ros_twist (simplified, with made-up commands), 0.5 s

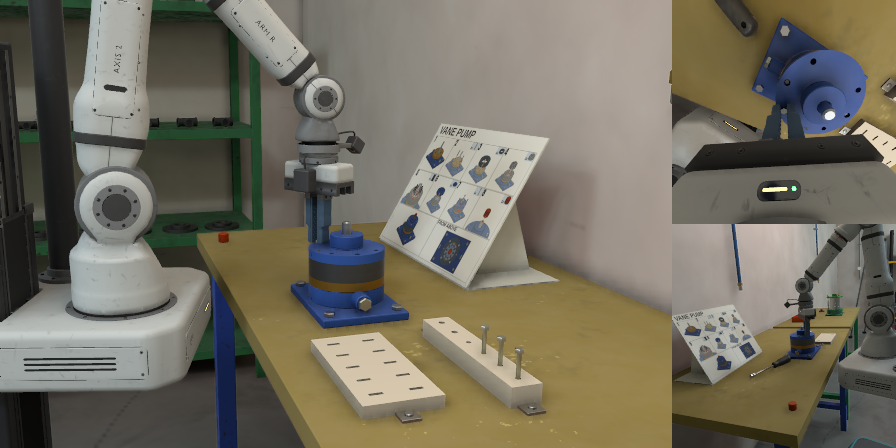R 364 84 113, 0 0 -100, 76 -65 0, 9. Base. Camera 352 -1056 368, 3 98 -20, 100 -3 0

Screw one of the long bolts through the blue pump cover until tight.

twist: {linear: {x: 0.000, y: 0.000, z: 0.000}, angular: {x: 0.00, y: 0.00, z: -0.64}}
gripper: {position: 0.000}
cmd_vel: {linear: {x: 0.000, y: 0.000}, angular: {z: 0.000}}
